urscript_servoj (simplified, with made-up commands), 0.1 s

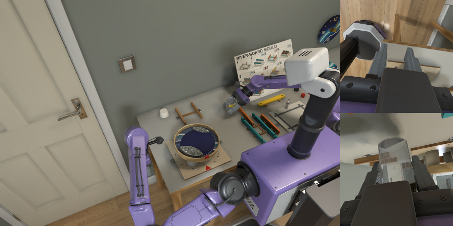R joints 102 42 59 82 -9 -51 113, 597 -106 895, 11 76 -64, -99 14 -1, 58. L joints 130 107 74 122 -22 -154 171, 331 470 1006, 0 0 -100, 100 -2 0, 35. Torso joints 698. Base. Camera -248 507 1842, 70 -21 -69, -37 -92 -10
right: servoj([1.7745, 0.7326, 1.0246, 1.4279, -0.1654, -0.8827, 1.9768])
right: rq_move(99)
left: servoj([2.2653, 1.8595, 1.2972, 2.1253, -0.3879, -2.6839, 2.9853])
left: rq_move(161)
set_torso([0.698])
set_base([0.000, 0.000, 0.0000])

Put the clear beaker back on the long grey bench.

right: servoj([1.7669, 0.7301, 1.0218, 1.4265, -0.1674, -0.8709, 1.9654])
right: rq_move(106)
set_base([0.000, 0.000, 0.0003])
